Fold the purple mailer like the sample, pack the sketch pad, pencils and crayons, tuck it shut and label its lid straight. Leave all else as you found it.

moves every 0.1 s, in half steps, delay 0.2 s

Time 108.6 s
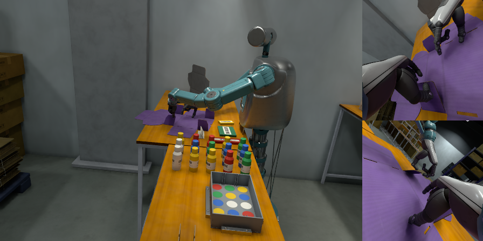C520 R523657712469594489411467469050t515502625i515592625m506544574e613622774 L495653689497599512524512404015t519474607i517432607m506457574e552601613

L499532511
L498522507
L500516503t499499499
Rt504497499 L501508501
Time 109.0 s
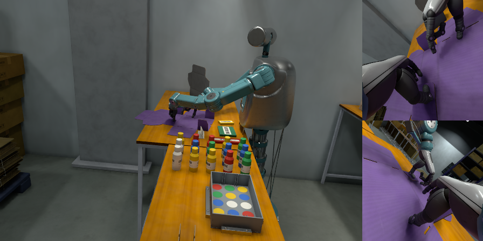C520 R523656712469594489411467469050t515502625i515592625m506544574e613622774 L496661694497599512524512404017t517476607i517432607m506457574e554604619

L501480504e493486490
L500448506e487474480
L493430490
L491436473t501499500
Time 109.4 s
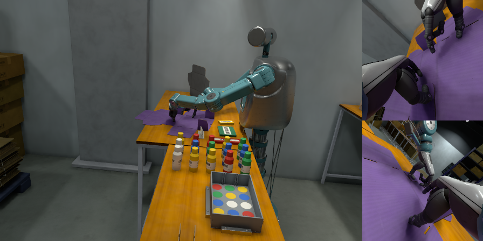C520 R523657712469594489411467469051t515502624i515592625m506544574e613621774 L497661694497599511524512404016t516475606i517432607m506457574e553603619

L485438460
Rt504498501 L485446457t501500500
L490468471
L496490490
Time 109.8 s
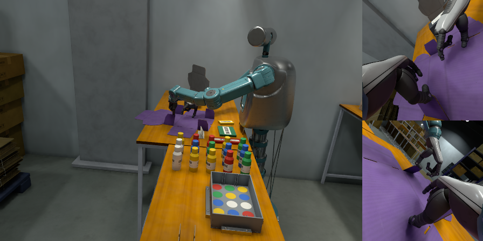C520 R523657712469594489411467469051t515502623i515592625m506544574e613621774 L495647690497599512524512404015t517475606i517432607m506457574e551598611

hold
hold
hold
hold
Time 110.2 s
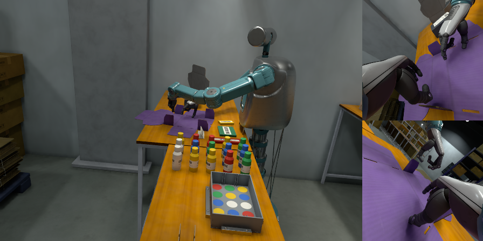C520 R523657712469594489411467469050t515502624i515592625m506544574e613621774 L494642686497599512524512404016t517475606i517432607m506457574e551596608

L495498456
Rt504498500 L490496412
Rt503498500 L487496390
L487496393
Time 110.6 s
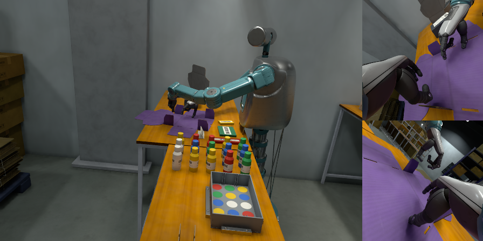C520 R523657712469594489411467469050t516502624i515592625m506544574e613621774 L494642683497599512524512404016t517475606i517432607m506457574e551596606

L489508399e518492443
L489522402
L489542407
L490556412
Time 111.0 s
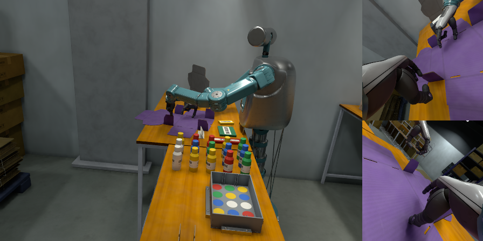C520 R523657712469594489411467469050t515502624i515592625m506544574e613621774 L492641660496599512524512404016t517475606i517432607m506457574e556595592

L490564415
L490564420
Rt504499500 L494566449
L498564480
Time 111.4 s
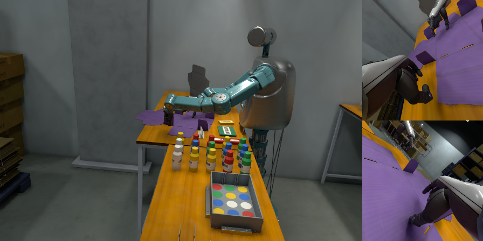C520 R523657712469594489411467469050t515502624i515592625m506544574e613622774 L490652641497599512524512404016t517475606i517432607m506457574e560598587

L499546499
L497528503
Rt503499501 L500512508
L502506514
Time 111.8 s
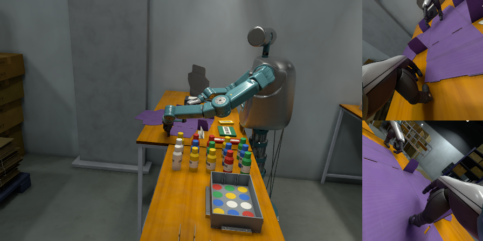C520 R523657712469594489411467469050t515503624i515592625m506544574e613622774 L490664634497599512524512404016t517475606i517432607m506457574e560602590

L503506516
L503504516
L504496510
L502484509
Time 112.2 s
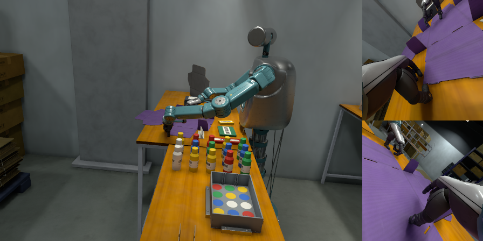C520 R523657712469594489411467469050t515503625i515592625m506544574e613622774 L490665636496599512524512404016t517475606i517432607m506457574e560602591

L501472510
L502464514e498482483
L506460522t502498499
L507460529
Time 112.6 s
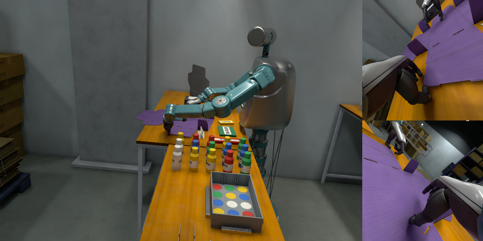C520 R523657711469594489411467469050t515502625i515592625m506544574e613622774 L490662637497599511524512404017t516476607i517432607m506457574e561602589

Rt504499500 L508462536
L509462540t504497498
L512468546
L513478547t504496499
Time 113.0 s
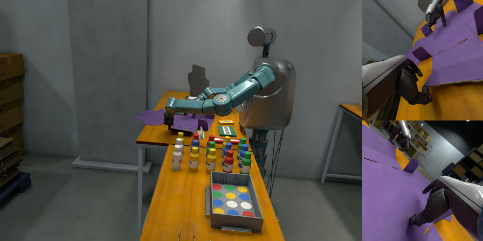C520 R523657711469594489411467469050t514502625i515592625m506544574e613622774 L491653640496599511524512404017t515476607i517432607m506457574e560598586

L511488539
L509496524501500499500
L498506489506500500500t501499501
L487516455513500502500
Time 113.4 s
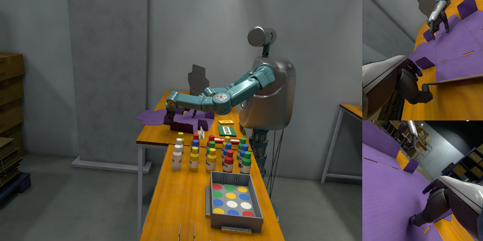C520 R523657712469594489411467469050t515503624i515592625m506544574e613622774 L493648649497599512524512404015t518474605i517432607m506457574e560597586

L482532438517500504500t501500501
L482544438517500504500
L487552453517500504500t499502500
L489556470517500504500t498502500
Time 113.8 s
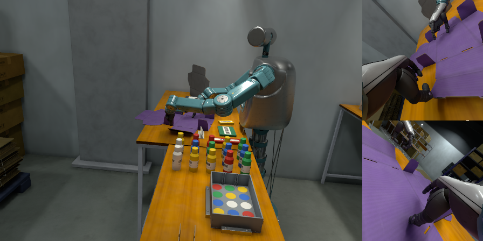C520 R523657712469594489411467469050t515503624i515592625m506544574e613622774 L492650642495598519523520405014t519473606i517432607m506457574e562599584

L495548488515500505500
L501536507514500504500
Rt503498500 L506520527
L509506540
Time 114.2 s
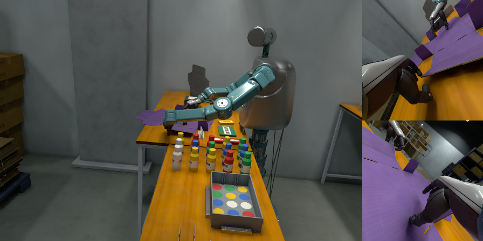C520 R523657712469594489411467469050t515503624i515592625m506544574e613622774 L490661635492595531523532408015t517475606i517432607m506457574e562605589

L510488537497500500500e508498482
L507468526497500500500
L505446523496500498500
L506438524493500498500
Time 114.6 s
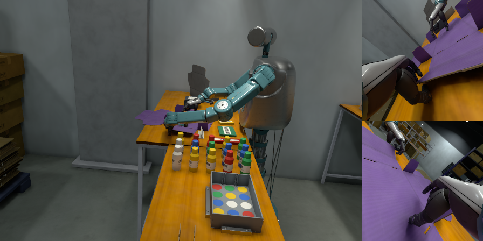C520 R523657712469594489411467469050t515502624i515592625m506544574e613622774 L491662642492594534522535409016t517475606i517432607m506456574e564606589

L507436531490500498500
L510436537490500498500
L512436552489500497500
L515440564487500495500
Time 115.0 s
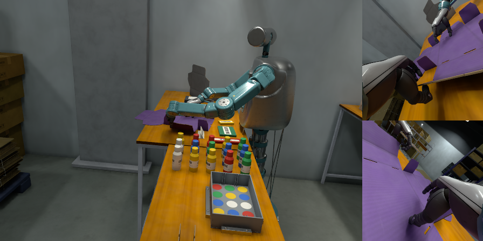C520 R523657711469594489411467469050t515502624i515592625m506544574e613622774 L493650647492596529523530407016t517475606i517432607m506457574e564601584

Rt504499500 L520448579485500495500e471468521
L524458586485500495500e467470532
L523474587486500496500t501499500
L523486585490500498500
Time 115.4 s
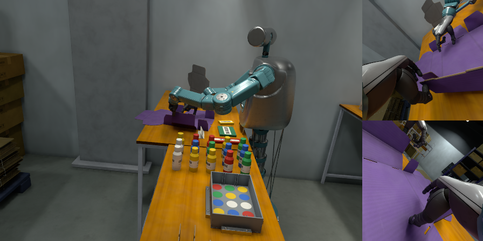C520 R523657711469594489411467469051t515502624i515592625m506544574e613622774 L497637660495598519524520405016t517475607i517432607m506456574e559595585

L517496566496500498500
L511496542
L502476509
L494450481
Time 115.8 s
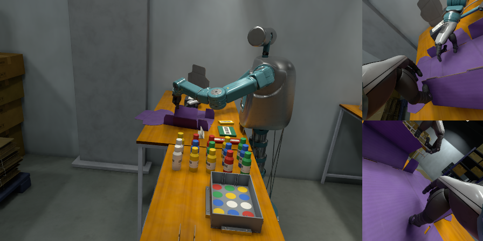C520 R523657712469594489411467469050t515503624i515592625m506544574e613622774 L502633676496599512524512404016t517475607i517432607m506456574e554592594

Rt503499500 L484444458t500499499
L484454450
L488474465
Rt503500501 L494492487t500501500
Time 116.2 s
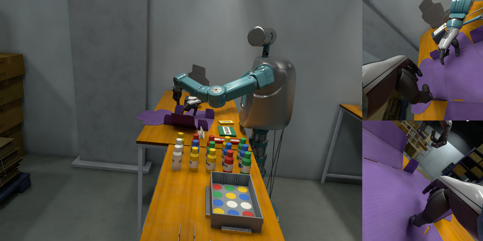C520 R523657712469594489411467469050t515503624i515592625m506544574e613621774 L501624674497599512524512404015t517474606i517432607m506456574e553589592

hold
hold
R497498494498494504500t502501500i500498498 L533510495500510500500
R495480488498486504500t501505495i500492490 L570518488501518499500
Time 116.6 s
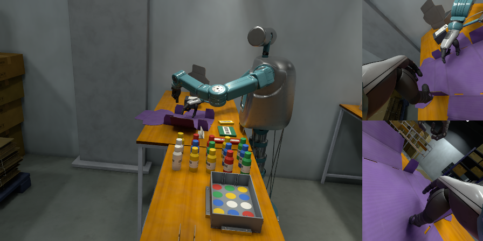C520 R523657712469594489411467469050t515503624i515592625m506544574e613622774 L500621669497599512524513404015t517475606i517432607m506457574e554587590

R491478478497476506500t501511486i501488483 L587520486501522499500e531506451
R491490473497470503500t499511483i501489485 L590518486503522500500
R490500474497468503500t500508487i501490492 L587520486501522499500
R487502474497466503500t500510494i501491498 L586522487501522499500
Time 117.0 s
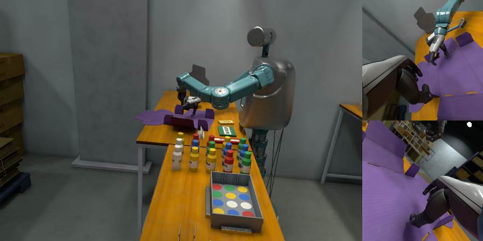C520 R522654709469594485415466460038t516510619i515582616m506544574e610619776 L511623668498599513514513402016t517475606i517432607m506456574e558589583

R489502473497466503500t500504498i500499499 L586520487503524497500
R490500471497466503500t500509497i501493497m500500498 L586520487503524497500
R490500474499468501500t500502500i500497500m500500501 L579518485501520499500
R490502477499472501500m500500501 L573516488501518499500
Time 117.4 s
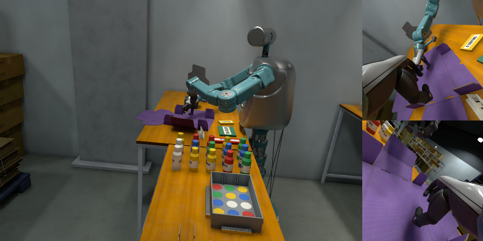C520 R520654702472593476428463441022t516521607i517571608m506544574e602610778 L530628665500599515497515401016t517475606i517432607m506456574e565590574

R490502480499474501500t501501501e463464483 L571516489503518500500
R488502478499474501500t501504499i501495499m500500499e480502469 L576518488503520500500
R489500473497470500500t501501500i500501500m499500500e491528457 L573526491501518499500
R492500470496466501500i500501500m500500501e490534447 L561544496501514499500
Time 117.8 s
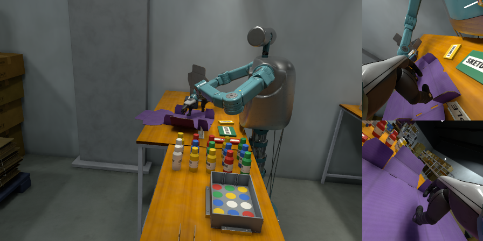C520 R518655697476592470442462428017t516524607i517568608m506544574e593599776 L547631662502599516483516403016t517475606i517432607m506456574e571590568

R493512474497470503500m500500501 L545562502
R497538484499482501500 L527576506
R499554493 L513586505500502500500e505530512
R499548499500498500500 L503590503e503532516
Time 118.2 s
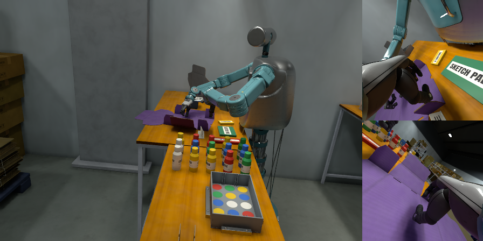C520 R516655691483592464460460418016t517525606i517568607m506544575e590605766 L560640661504598517473517405016t517475606i517432607m506456574e575593565

R499530501 L493576504500500500500e502530517
R501530501t499500500 L476542506
Rt498500500 L463508510
Rt498499501 L467484508
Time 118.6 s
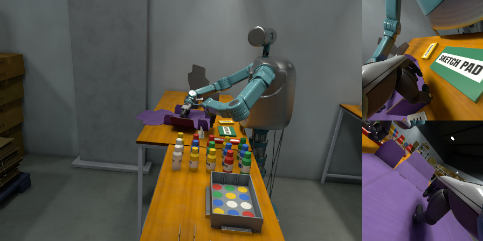C520 R515661691484592463462460417015t518526606i517568607m506544575e590608759 L562658662504598517473517405016t517475606i517432607m506456574e576599568

R503528500 L474472507
Rt497499501 L469462507
Rt497498501 L460460509t498500500
L453460513
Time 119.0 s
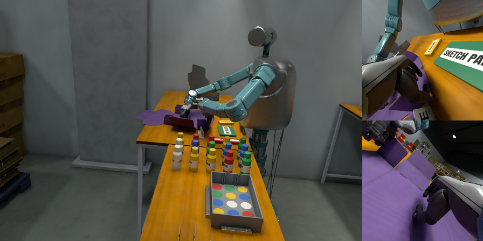C520 R515662691485592465462462416015t518526606i517568607m506544575e590607760 L556656664505598517473517405016t519475606i517432607m506457574e574600571

L448466514t497499500
L447474516t496499500
Rt501495502 L448482514
Rt502494502 L454492512t495500501
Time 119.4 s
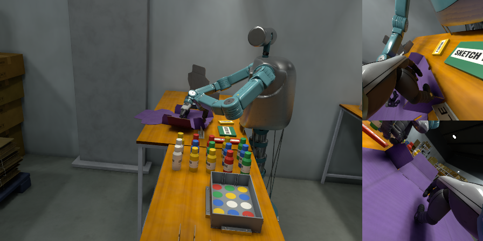C520 R515662690484592465462461416013t515528605i517568607m506544575e589607759 L548648666505598517473518405016t520475606i517432607m506457574e570599574

Rt503494502 L481500509500498500500t494500501
R504528502496500501500t504493502 L538510503500490500500
Rt504493503 L578516505501480499500
R507528502 L575518521507472499500t497501500
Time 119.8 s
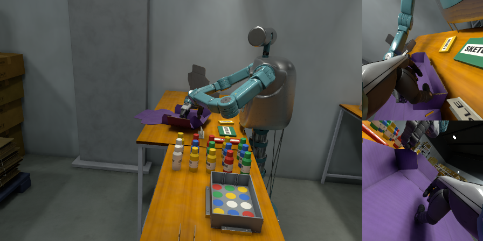C520 R515662690484592465462461416013t514528605i517568607m506544575e589607759 L542645669504599517474517405015t518474606i517432607m506456574e566599578

Rt504493502 L556520535510466499500t500501500
Rt504493502 L548522541511464498500t503501500
Rt504493502 L542522543514466498500t503500500
L529520550514466501500
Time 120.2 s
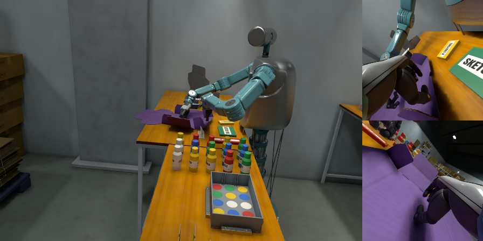C520 R514662690483592465463461416015t516527607i517568607m506544575e589607759 L556649673501598520493520402015t514475607i517432607m506457574e573601572

L517520555514464504500
Rt505492501 L513520559514464504500
L511526560511464503500
L508536566508462503500
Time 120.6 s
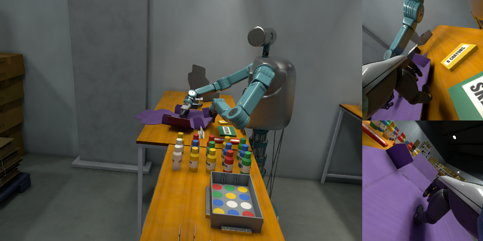C520 R514662690484592465463461416015t516526607i517568607m506544575e589607759 L563653683494595530518530406016t517475607i517432607m506456574e582613576

L498540561506466503500
L481528539503476503500
Rt505492501 L467506517503488503500
L470480506507496505500
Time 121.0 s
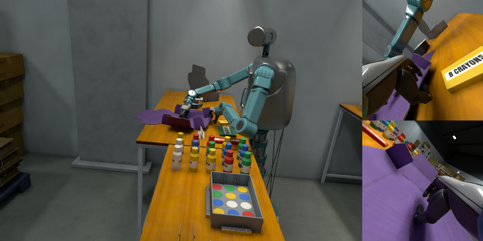C520 R514662690483592465463461416015t517526606i517568607m506544575e589607759 L564660697484593534540537416016t517475607i517432607m506456574e597631590

L473460506511498506500
L473454506517500509500t500499499
Rt505492500 L470454506519500512500
L466456507521500511500
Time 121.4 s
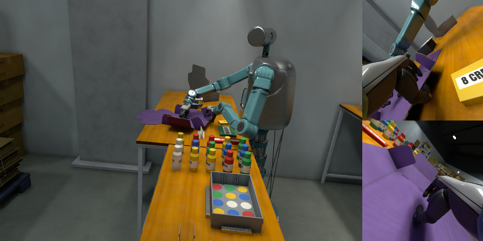C520 R514662690483592465463461416015t517526606i517568607m506544575e589607759 L559656699480591537544542421016t517476607i517432607m506457574e598632593

Rt504492500 L464458508521500511500
L463464510518500511500t498498498
Rt505491500 L466474510514500509500
Rt506490500 L468484510510500505500t498497498
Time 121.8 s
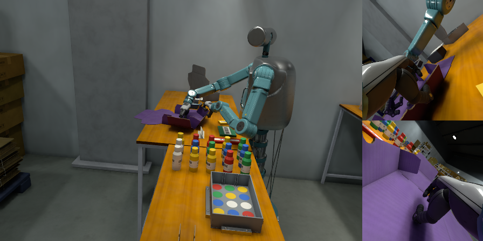C520 R514662690483592465463461416015t517526604i517568607m506544575e589607759 L552647701472582550540557428017t519476607i517432607m506456574e597632591

L476494506506500503500t497497498
L484502503
Rt507490501 L491508502
Rt506490501 L496514501t498500501
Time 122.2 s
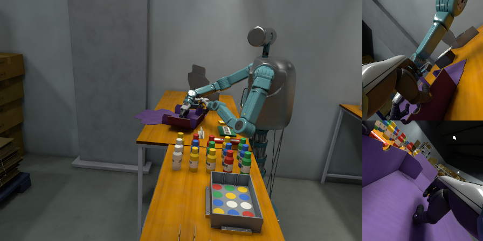C520 R514662690483592465463461416016t517525604i517568607m506544575e589607758 L546642703469576556537564433015t518474605i517432607m506457574e594631592

L499520501t498501501
L499526501t499502502
Rt505491500 L499528501t499504503
L496524501t499505503
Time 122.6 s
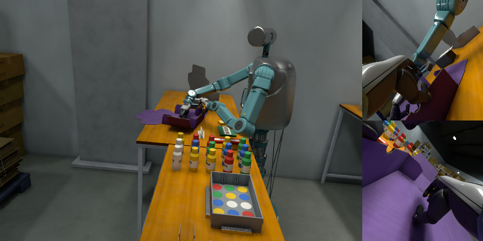C520 R514662690483592465463461415016t517525605i517568607m506544575e589607758 L545643703468576557537565434012t516471604i517432607m506457574e594631593

Lt500507504
Lt500509505
Lt500510505
Lt500511505
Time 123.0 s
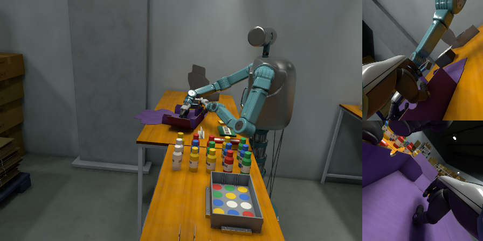C520 R514662690483592465464461415017t517525605i517568607m506544575e589607758 L545644703468576557537565434010t516469603i517432607m506456574e595631593

Lt501512505
L499520501t501513505
Lt501513505
Lt500513505
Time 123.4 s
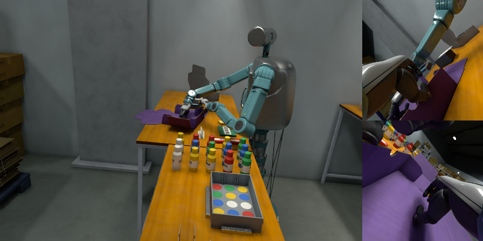C520 R514662690483592465464461415016t517525605i517568607m506544575e589607758 L545644703468576557537565434011t516470604i517432607m506457574e594631593

R511526506 Lt500513505
R510502508494504497500 Lt500513505
R508470512493506495500 Lt500514505
R499450520489514494500t503494500
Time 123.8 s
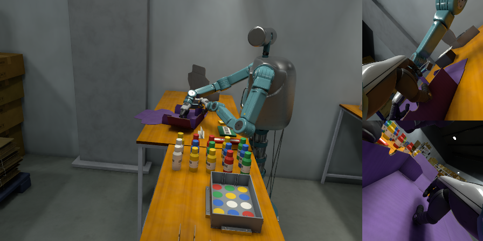C520 R514662690483592465464461415017t517525605i517568607m506544575e589607758 L545643703468576557537565434014t517473605i517432607m506457574e594631592

R490446528488522489500t498503500
R488456535489524485500t496507500 Lt500513503
R487460536488524484500t496507500e505470541 Lt500513502
R486460535488526484500 Lt499512501
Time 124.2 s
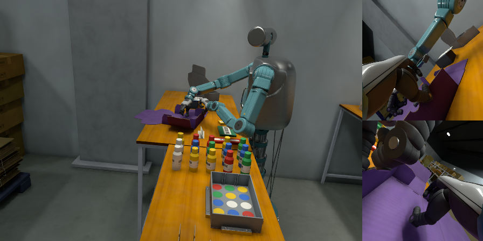C520 R515653694485591462454459421023t521518606i517568607m506544575e591604767 L545643703468576557536565434015t517474606i517432607m506457574e594631592

R486460535488526484500 Lt499511500
R487460536488524484500 Lt501510500
R488462535489524485500
R492474524493516490500 Lt502510500
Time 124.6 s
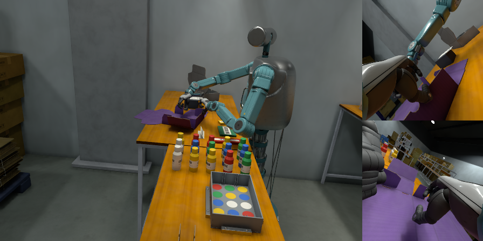C520 R512644701488589457435460435016t517525606i517568607m506544575e591598775 L545643703468576557536565434015t517474605i517432607m506457574e594631592

Lt502510500
Lt502510501
hold
Lt502510500
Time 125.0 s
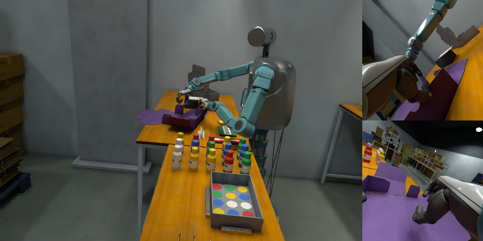C520 R511638706490588453425462445016t517525606i517568607m506544575e592593780 L545643703468576557537565433015t518474604i517432607m506457574e594631592

Lt502510501
hold
Rt500500501i500501501 Lt501510501
Rt500494507i499511505m500502507
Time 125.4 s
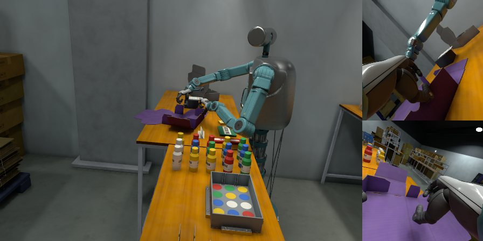C520 R511638706490588453425462445016t517525606i517568607m506544575e592593780 L545643703468576557537565433015t520474604i517432607m506456574e594631592

Rt500476515i499532508m498517528 Lt501510502
Rt499456510i502547503m497554539 Lt501510501
Rt497448493i505543496m498575526
Rt497463487i505527492m500569503 Lt501510502
Rt497481488i503515493 Lt502510501
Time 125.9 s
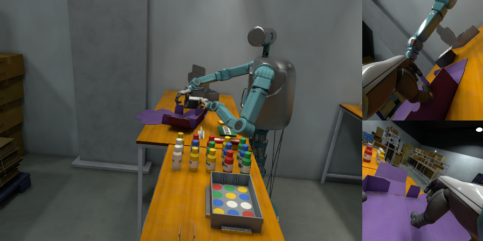C520 R511638706490588453425462445064t517502621i516600616m504562605e592593780 L545643703468576557537565433015t520474604i517432607m506456574e594631592

Rt500492494
Rt501497496
Rm500501500
Rt500500499 Lt502510501
